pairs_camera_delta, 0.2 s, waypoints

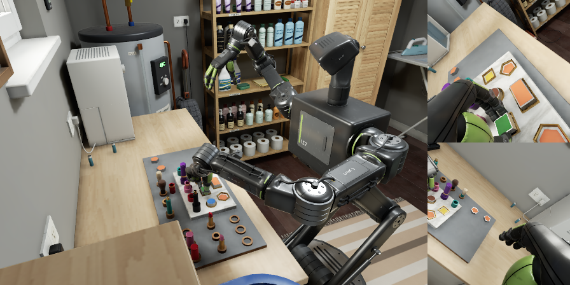R 36 -239 1189, 3 87 50, -91 23 -35, 96, tips 15 -12 123, 21 106 124, 4 106 125, -13 107 122, -28 104 102. L -32 158 997, 3 86 51, 33 47 -82, 21, tips 15 -29 124, 24 -65 125, 7 -65 125, -10 -43 56, -22 -42 51. Camera 674, -3 -87 -49

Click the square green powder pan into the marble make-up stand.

R: position x=+0 y=+0 z=+0 rotation rx=+0.0 ry=+0.0 rz=-0.1 | L: position x=-1 y=+1 z=+0 rotation rx=-0.1 ry=+0.1 rz=-0.1 grip=+2 thumb thumb_x=+0 thumb_y=+2 thumb_z=+0 index index_x=+0 index_y=-2 index_z=+0 middle middle_x=+0 middle_y=-2 middle_z=+0 ring ring_x=+0 ring_y=+1 ring_z=+0 little little_x=+0 little_y=+0 little_z=+0
